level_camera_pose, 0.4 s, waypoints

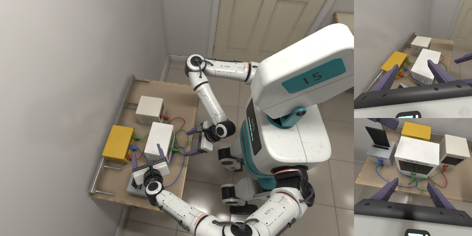R 7 986 388, -58 81 9, 16 0 99, 100. L -172 887 316, -27 57 77, 94 0 33, 100. Camera 1142, -4 88 47, 100 4 0
R502746347442581509516500599100 L457722329473557577594500533100

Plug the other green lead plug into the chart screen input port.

R504743347442581509515499599100 L457722329473558577595500533100
